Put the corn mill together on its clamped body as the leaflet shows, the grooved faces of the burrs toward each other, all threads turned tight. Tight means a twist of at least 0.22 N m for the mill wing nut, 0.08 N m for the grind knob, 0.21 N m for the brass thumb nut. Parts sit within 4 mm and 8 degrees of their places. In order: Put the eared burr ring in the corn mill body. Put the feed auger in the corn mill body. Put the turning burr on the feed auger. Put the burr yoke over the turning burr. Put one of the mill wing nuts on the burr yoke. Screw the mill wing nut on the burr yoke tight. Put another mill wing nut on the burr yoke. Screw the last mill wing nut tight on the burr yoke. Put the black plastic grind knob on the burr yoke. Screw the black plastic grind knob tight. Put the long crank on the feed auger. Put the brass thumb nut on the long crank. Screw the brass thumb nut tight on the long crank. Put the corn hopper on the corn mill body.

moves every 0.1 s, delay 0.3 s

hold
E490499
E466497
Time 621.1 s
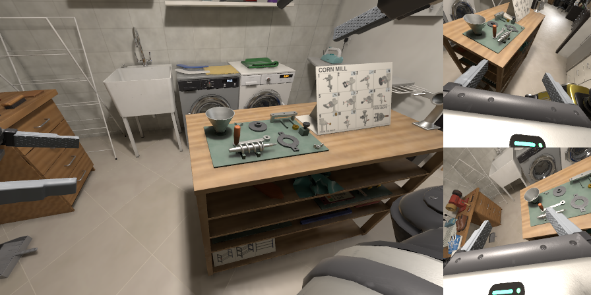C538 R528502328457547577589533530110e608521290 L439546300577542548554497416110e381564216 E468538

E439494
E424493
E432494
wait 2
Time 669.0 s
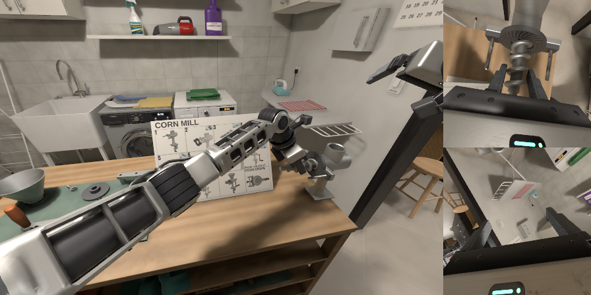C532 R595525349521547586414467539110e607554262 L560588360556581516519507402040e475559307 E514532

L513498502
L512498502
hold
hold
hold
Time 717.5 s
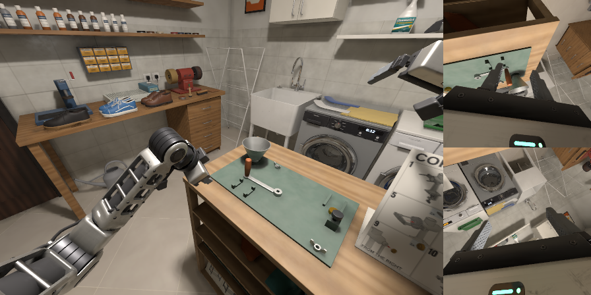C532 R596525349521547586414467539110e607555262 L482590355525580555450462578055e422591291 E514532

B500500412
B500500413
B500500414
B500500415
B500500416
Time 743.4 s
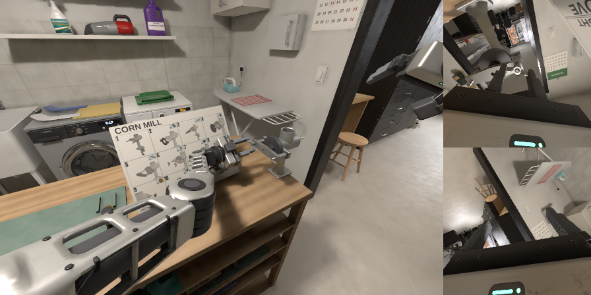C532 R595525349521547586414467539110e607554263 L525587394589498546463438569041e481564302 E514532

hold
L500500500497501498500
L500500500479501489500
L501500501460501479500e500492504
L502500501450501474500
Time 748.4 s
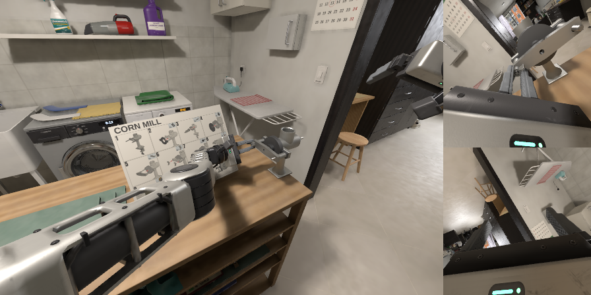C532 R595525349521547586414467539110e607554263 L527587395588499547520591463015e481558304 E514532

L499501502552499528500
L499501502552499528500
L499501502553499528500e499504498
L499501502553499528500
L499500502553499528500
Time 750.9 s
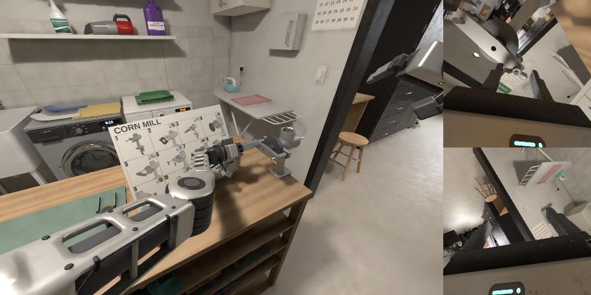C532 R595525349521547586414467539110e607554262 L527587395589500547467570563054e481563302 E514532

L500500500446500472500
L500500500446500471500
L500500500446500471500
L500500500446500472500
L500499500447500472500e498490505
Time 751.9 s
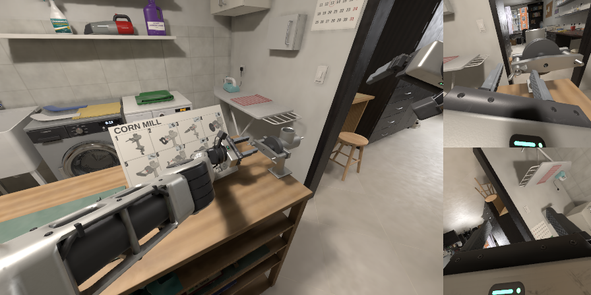C532 R595525349521547586414467539110e607554262 L527587395589499546546514412054e480555306 E514532

L500501500446500472500
L500500500447500472500e496491505
L500500500446500472500
L499499501446500471500
L500500500446500472500
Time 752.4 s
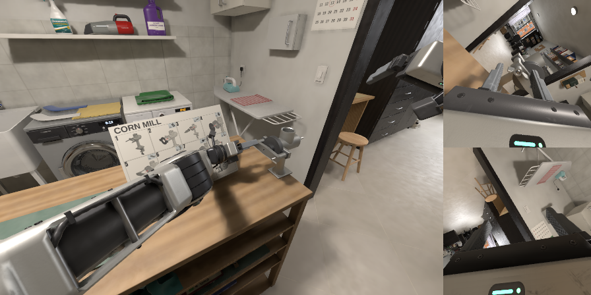C532 R595525349521547586414467539110e607554262 L527587395588499547526417450054e479551307 E514532

L499502500450500474500
L499502501468500483500
hold
L500500500498501498500
hold
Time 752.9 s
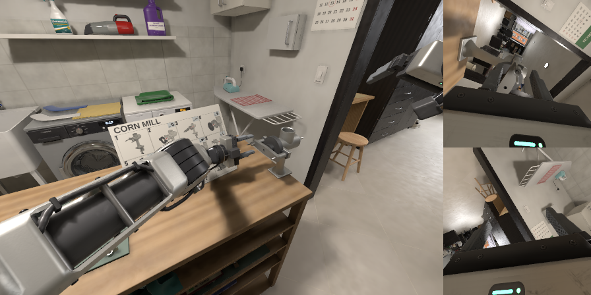C532 R595525349521547586414467539110e607554263 L527587396588500548483407532054e477548309 E514532

hold
L500500500500500499460
L500500500500500499460
L500500500500501499460
L500500500500501499475
hold
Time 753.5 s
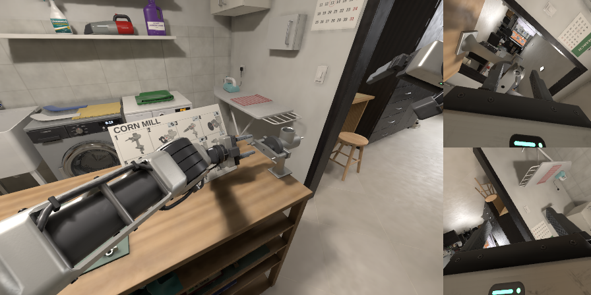C532 R595525349521547586414467539110e607554263 L527587395588500548482408534040e477547309 E514532

hold
L500501500504500502500
L500501500522500511500
L500501500541500522500
L500501500551500527500
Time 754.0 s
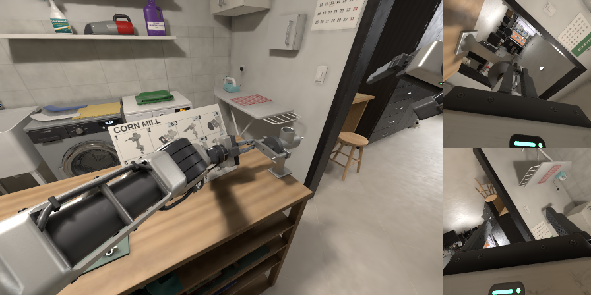C532 R595525349521547586414467539110e607554263 L527587396588500547482407533016e477548309 E514532

L500501500554500529500
L500501500554500529500e502505498
L500501500554499529500
L500501500554499529500
L500502500554500529500
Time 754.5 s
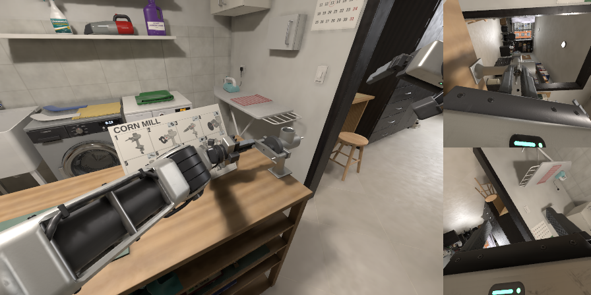C532 R595525349521547586414467539110e607554263 L527587396589499547522412457016e478551308 E514532

L500502500554500529500
L500502500554499529500
L500502500553499529500
L500502500553500529500e501505498
L500501500554500529500
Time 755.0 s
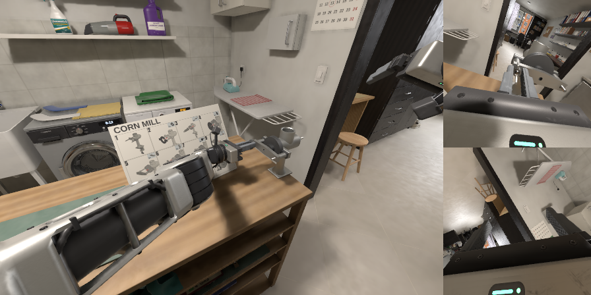C532 R595525349521547586414467539110e607554263 L527587395589499546546504411016e480555306 E514532

L500501500554500529500
L500501500553500529500
L500501500553500528500
L500501500553500528500
L500501500553500529500
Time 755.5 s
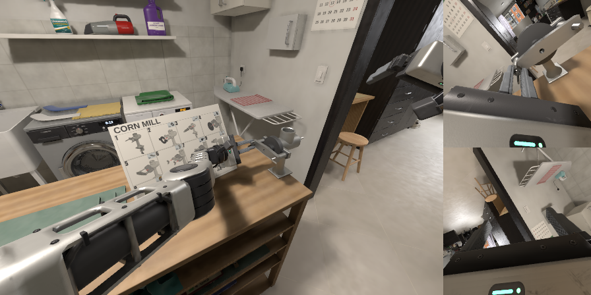C532 R595525349521547586414467539110e607554262 L527587395588500547519591464015e481558304 E514532

L500502500554499529500e502505497
L500502500554499529500
L500502500553500529500
L500502500553500529500
L500502500553499529500
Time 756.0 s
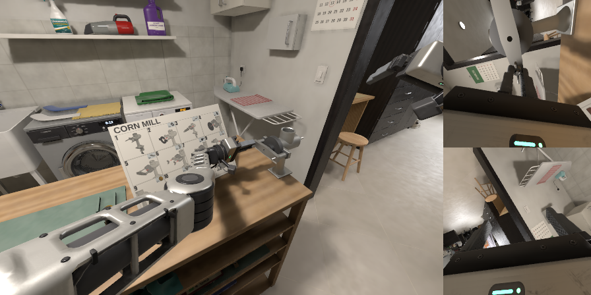C532 R595525349521547586414467539110e607554263 L527587396588499547471577556015e482562302 E514532

L499502500553499529500
L499502501553499529500
L499502501550500527500e496504499
L499502501531500517500
L499502501512499507539
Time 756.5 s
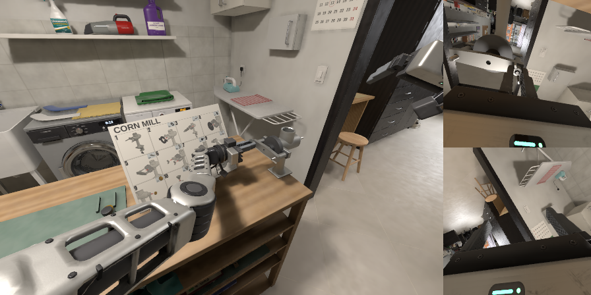C532 R595525349521547586414467539110e607554263 L527587395588499547454478586015e481567301 E514532

hold
hold
hold
L500499500496500498500
L500499500478500488500
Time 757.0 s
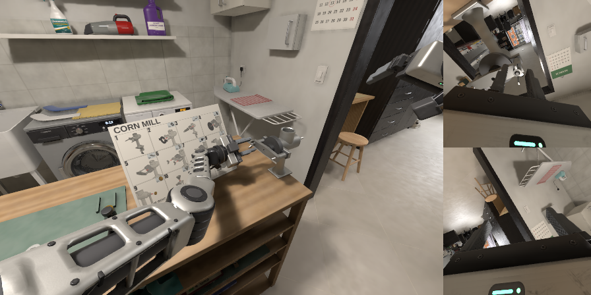C532 R595525349521547586414467539110e607554262 L527587395588499547462439569054e480567300 E514532

L500500500458500478500
L500500500448500472500
L500500500447500471500
L501500500447501471500
L501500500446501471500e501489504
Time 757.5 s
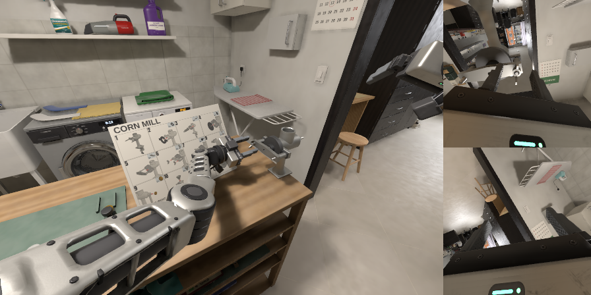C532 R595525349521547586414467539110e607554262 L527587395588500548453481586054e481566301 E514532

L500499500446500472500
L500499500447500472500
L500500500447500471500
L500500500446500471500
L500501500446501472500
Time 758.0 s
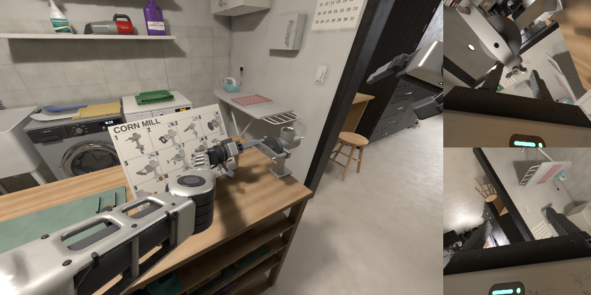C532 R595525349521547586414467539110e607554262 L527587395588500548471579553054e482561302 E514532

L500500500446501472500
L500500500446500471500e498490505
L500500500446500471500
L500500500447500472500
L500500500447500472500
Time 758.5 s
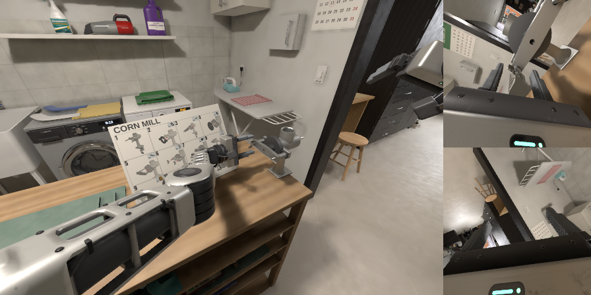C532 R595525349521547586414467539110e607554262 L527587395588501547520589460054e481557304 E514532

L500500500446500472500
L500500500446500472500
L500500500446500471500
L499500500446500471500e495493505
L500500500447501472500
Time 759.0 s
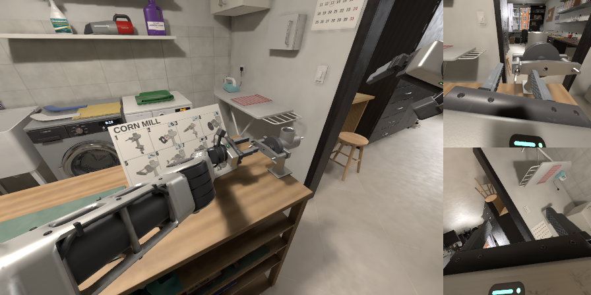C532 R595525349521547586414467539110e607554262 L527587395589500547547499411054e480554306 E514532

L500499500447501472500
L500500500446500472500
L500500500446500472500
L500500500446500472500
L500500500450500474500e494493506
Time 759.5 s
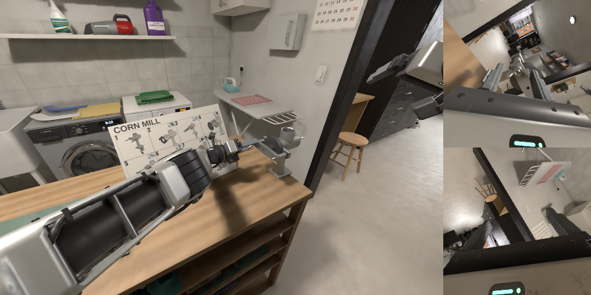C532 R595525349521547586414467539110e607554262 L527587395589499546519410461054e478551308 E514532

L500500500468500483500
hold
hold
L500500500500500500500
hold
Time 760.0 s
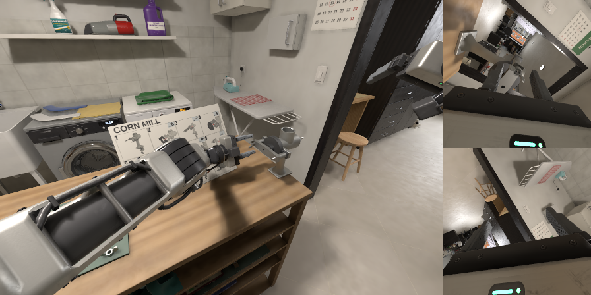C532 R595525349521547586414467539110e607554262 L527587395588499547480409536054e476548310 E514532

L500499500500500500460
L500500500500500500460
L500500500500500500460
hold
L500501500504500502500
L500501500522500512500
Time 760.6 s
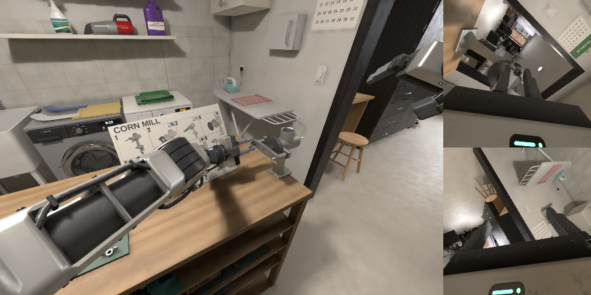C532 R595525349521547586414467539110e607554262 L527587395588499547480409537016e476548310 E514532

L500501500542500522500
L500501500551500527500
L500501501553500529500
L499501501554500529500
L499501501554500529500
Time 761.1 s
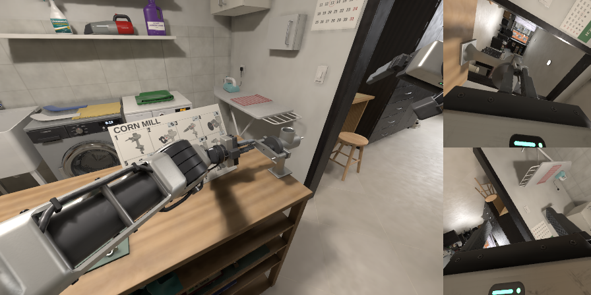C532 R595525349521547586414467539110e607554262 L527587395589499546500400497015e477550309 E514532

L499501501554499528500
L499501501554499528500
L499500501553499529500e504503499
L499500501553499529500
L499500501554500529500
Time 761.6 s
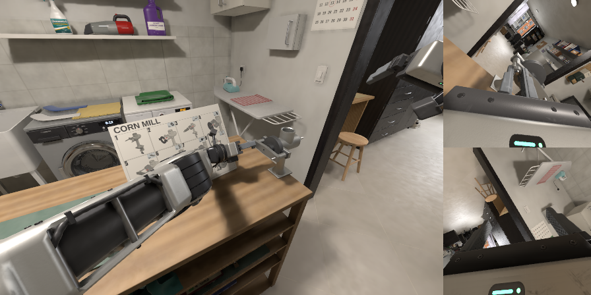C532 R595525349521547586414467539110e607554263 L527587396589499546542458419015e479553306 E514532

L499500501554500528500
L499500501554500528500
L499499501554499528500
L499499501554499528500
L499499501554499528500e502505497
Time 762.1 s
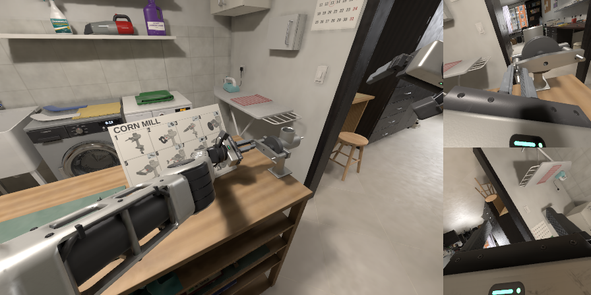C532 R595525349521547586414467539110e607554263 L527587395589500546536563431015e481556305 E514532

L500499501554499528500
L500499500553500528500
L500499500553500528500
L500499500554500528500
L500499500554499528500
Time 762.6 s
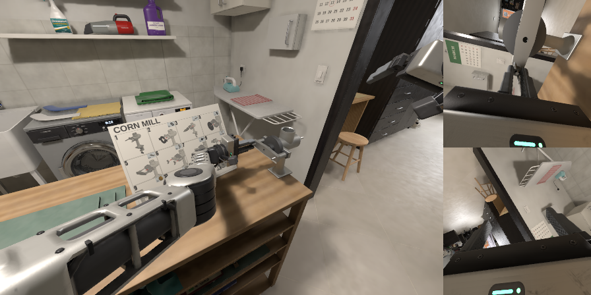C532 R595525349521547586414467539110e607554263 L527587395588500547490598520015e482560302 E514532

L500499500554499528500e499505498
L500500500554500528500
L500500500554500529500
L500500500554500529500
L500500500550500526500
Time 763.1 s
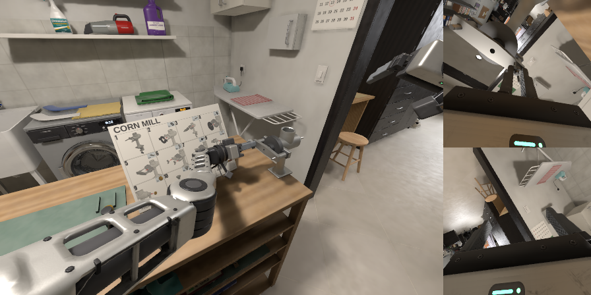C532 R595525349521547586414467539110e607554262 L527587395588499547454524586015e481564301 E514532

L500500500532500516500
L500500500512500506539
hold
hold
L500501499500500500500
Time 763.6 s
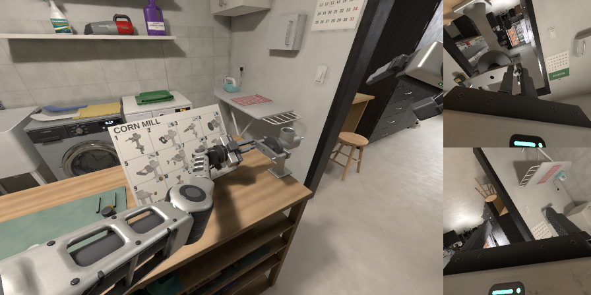C532 R595525349521547586414467539110e607555262 L527587395589499546462441571016e479567301 E514532

L500501499497500498500
L500500500479500489500
L500500501459500479500e504492502
L500500500449500474500
L501500500448500472500
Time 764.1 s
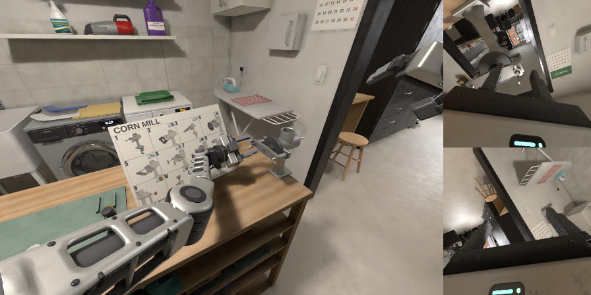C532 R595525349521547586414467539110e607555262 L527587395589499547460445573054e480567301 E514532

L500499500448500472500
L500499501448501473500
L500500500448501473500
L499500500448500472500
L500500500448500472500e500490504
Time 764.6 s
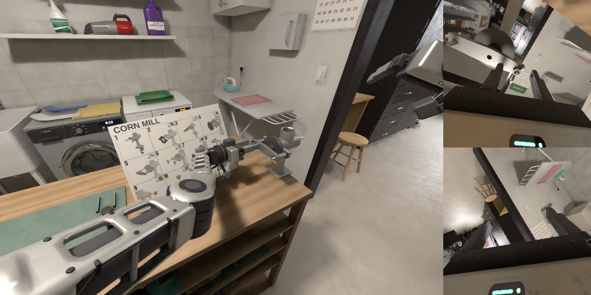C532 R595525349521547586414467539110e607554262 L527587396588499547458544579054e481563302 E514532

L500500500448501472500
L500499501448501472500
L499501500447500473500
L500500500447500473500
L501500500448501473500
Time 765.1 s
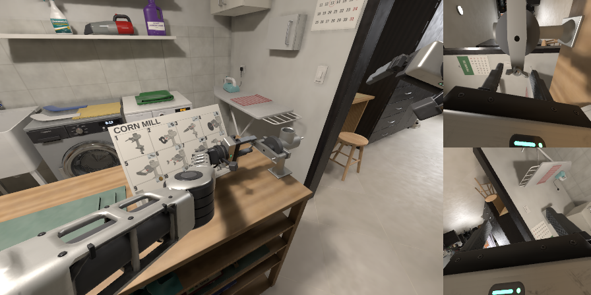C532 R595525349521547586414467539110e607555262 L527587396588499547499600503054e481559303 E514532

L500499501448500472500
L499500500448500472500e498490504
L501500499448500472500
L500500500448500473500
L500500500448501473500
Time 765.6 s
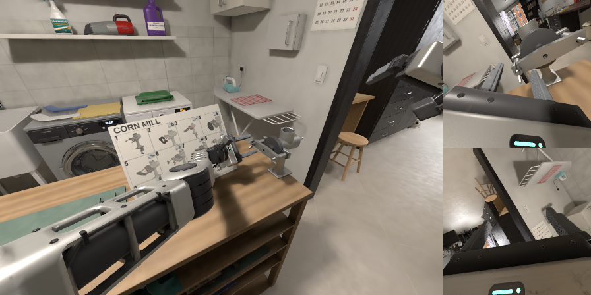C532 R595525349521547586414467539110e607555262 L527587396588500547541550423054e481555305 E514532

L499500500448500472500
L500500500448500472500
L501500500448501473500
L500500500448501473500
L499500500451500474500
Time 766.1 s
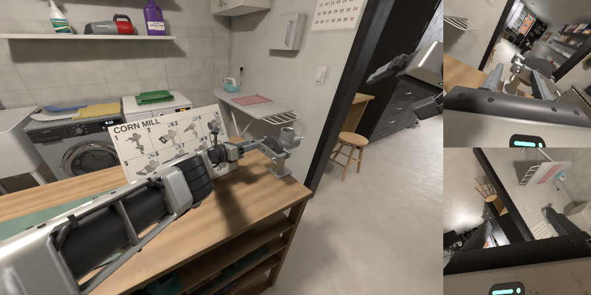C532 R595525349521547586414467539110e607554262 L527587395588499547539447425054e479552307 E514532

L500500500468500484500
L500500500488500494500
hold
L500500500
hold
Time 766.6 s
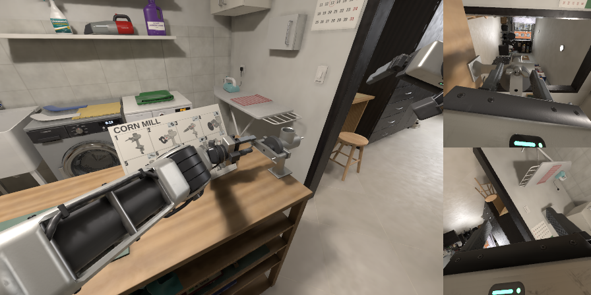C532 R595525349521547586414467539110e607554262 L527587396589500546507401486054e478550308 E514532

hold
L500500500500500500460
L500500500500500500460
L500500500500500500460
L500500500500500500490
L500500500512500506490e499500501
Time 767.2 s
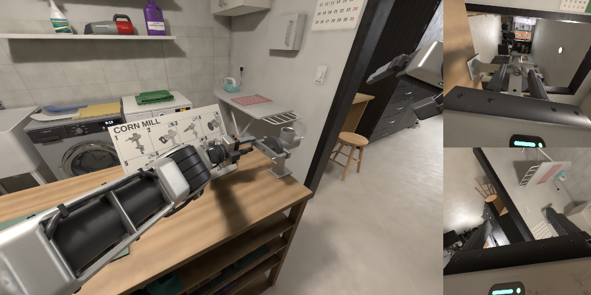C532 R595525349521547586414467539110e607554262 L527587396589499547507401486041e478550308 E514532

L500500500532500517490
L500500500546500525500
L501500500551500527500
L501500500552500528500
L501501500553500528500
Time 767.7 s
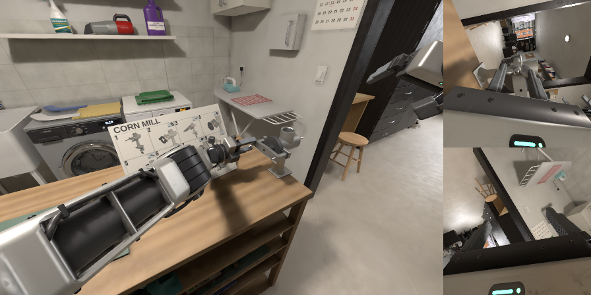C532 R595525349521547586414467539110e607554262 L527587396589500546526417450041e479551307 E514532

L501501500553500528500e502503497
L501501500552500527500
L500501500552500527500
L500501500552499527500
L500502500552499528500
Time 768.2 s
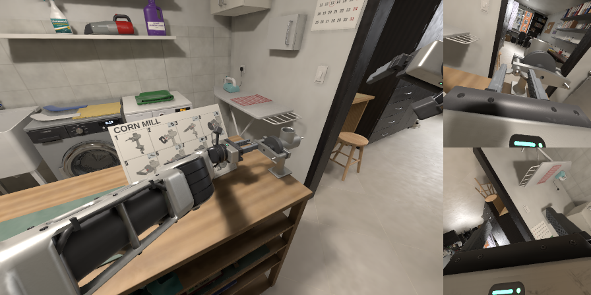C532 R595525349521547586414467539110e607554262 L527587396589500546546511412041e480554306 E514532

L500502500553499528500
L500502500553500528500
L500502501552500527500
L500502501552500527500
L500502501552499527500
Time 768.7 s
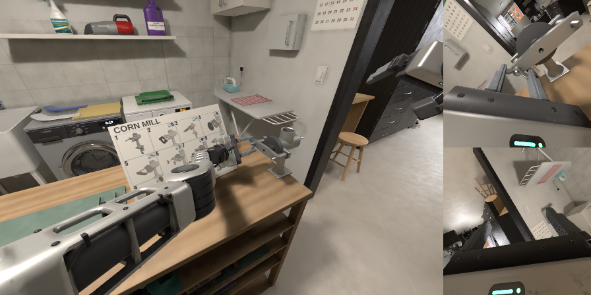C532 R595525349521547586414467539110e607554263 L527587395588500547517593468041e481558304 E514532

L500501501552499528500e501505499
L500501501552499528500
L500501501552500528500
L500501501552500528500
L500501501552499528500
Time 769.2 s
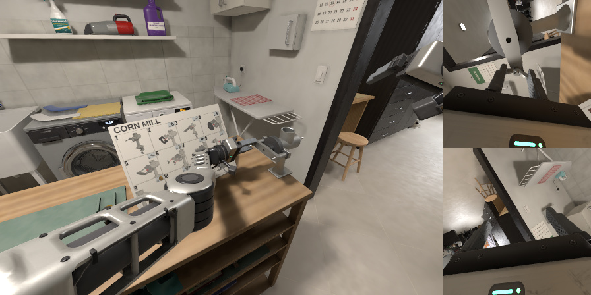C532 R595525349521547586414467539110e607554262 L527587395588499547470576558041e481562302 E514532

L500501501553499528500
L500500501553500528500e497504500
L500500501552499528500
L500500501541499522500
L500500501522500511500
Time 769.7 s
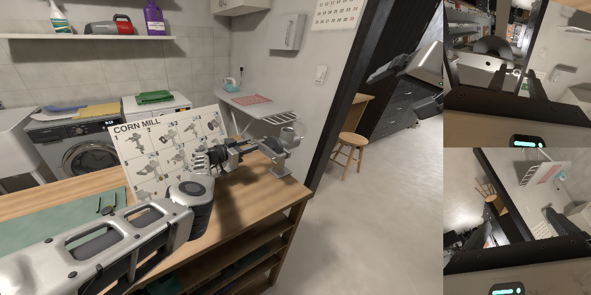C532 R595525349521547586414467539110e607554263 L527587396589499546455478586041e480566301 E514532

hold
hold
hold
hold
hold
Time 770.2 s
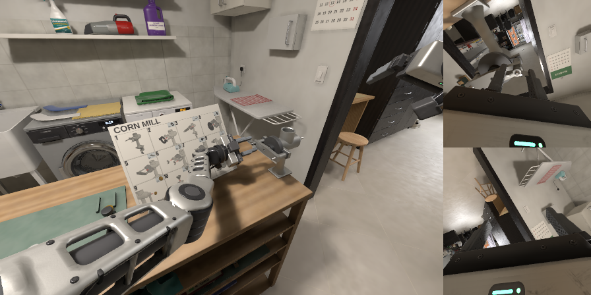C532 R595525349521547586414467539110e607554262 L527587396589499546462440571040e479567301 E514532

hold
L500500500500500501515
hold
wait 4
L500500500
hold
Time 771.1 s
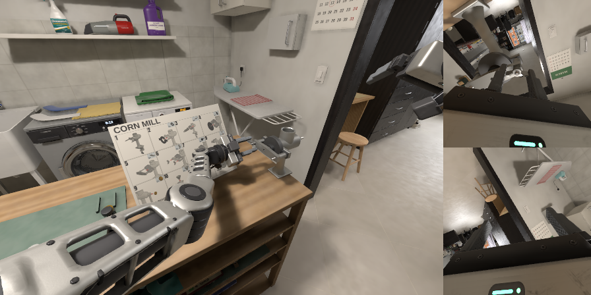C532 R595525349521547586414467539110e607554262 L527587396588500547462440571056e480567301 E514532

hold
Le498507498
Le495512497
Le493513496
Le493511497
Le492511497
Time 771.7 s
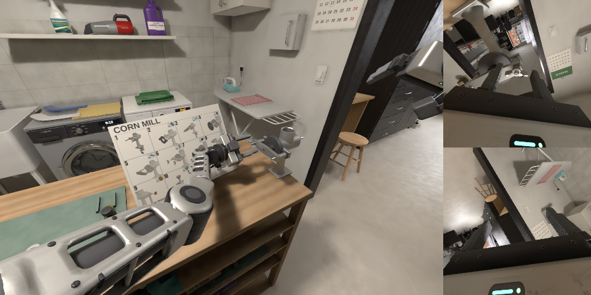C532 R595525349521547586414467539110e607554262 L527587396589500546463440571055e479569300 E514532

Le491511498
Le491511498
Le490510499
Le489509499
Le489508500
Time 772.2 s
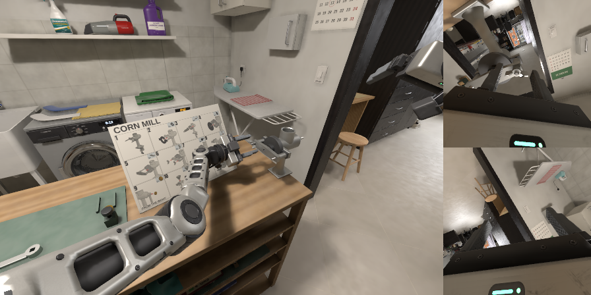C532 R595525349521547586414467539110e607554262 L527587396589500546463440571055e474575299 E514532

Le488508500
Le487507501
Le487506501
L498500499e488506500
L493500497
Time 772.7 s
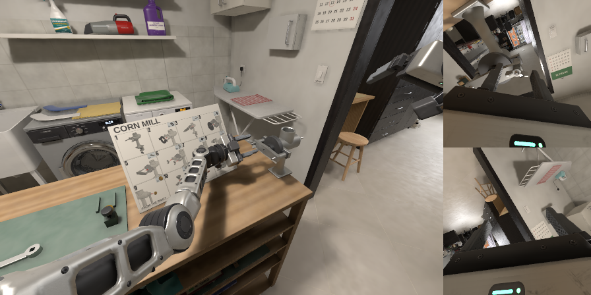C532 R595525349521547586414467539110e607554262 L527587396589500546463440571055e468579299 E514532

L488500494
L482500490
L481500489
L483500490
L488500494
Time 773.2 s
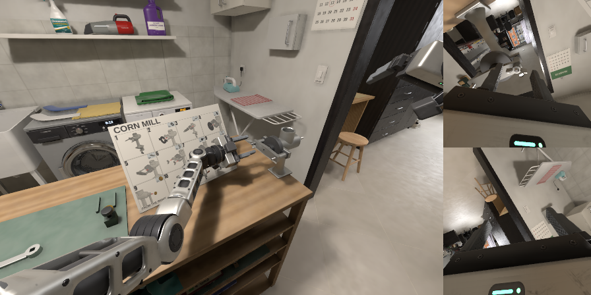C532 R595525349521547586414467539110e607554262 L522587393588500547463440571055e463585296 E514532

hold
hold
L500499500
hold
hold
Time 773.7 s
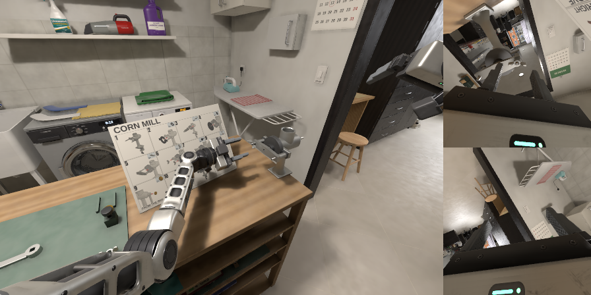C532 R595525349521547586414467539110e607554262 L517587391589500546463440571055e461589293 E514532

L492501495
L482501490499500500500
L469502481494499502500
L462503473486499504500
L457506466477498506500
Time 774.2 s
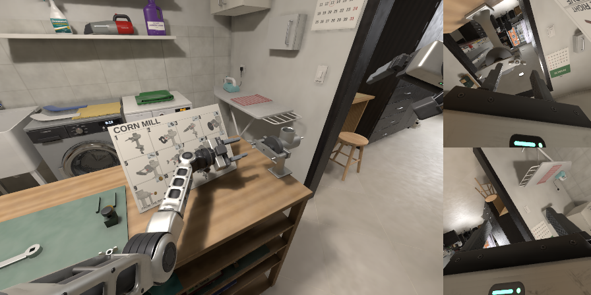C532 R595525349521547586414467539110e607554262 L514587388588500547463440571055e460592291 E514532

L456507462469497508500
L456507460466494509500e476512484
L456507461466491509500e480508488
L457508462466489508500e481505492
L457508462466487508500e481503496
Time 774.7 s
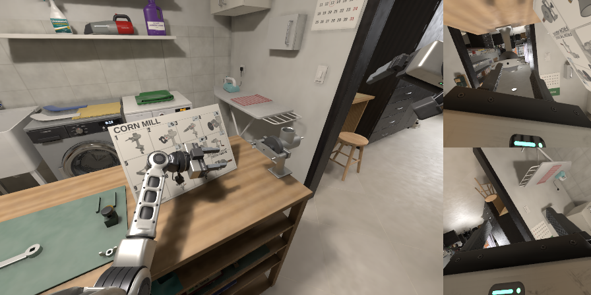C532 R595525349521547586414467539110e607554262 L492590371584531545463471588055e447602280 E514532

L457507463468485508500e475501497
L458506463469482509500e461498497
L458505464470480509500e451494496
L459506464471479509500e448490495
L459505465473477509500e449487494
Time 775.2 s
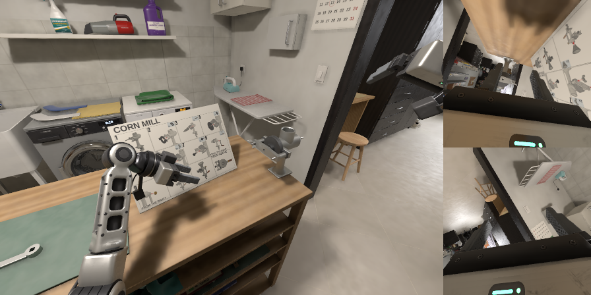C532 R595525349521547586414467539110e607554262 L469593351565566536441515579056e434603276 E514532

L460504465475475510500e450483492
L460504465477474511500e451480490
L460504466478473511500e448473488
L460504467480472512500e447467486
L460503467482471513500e450462484
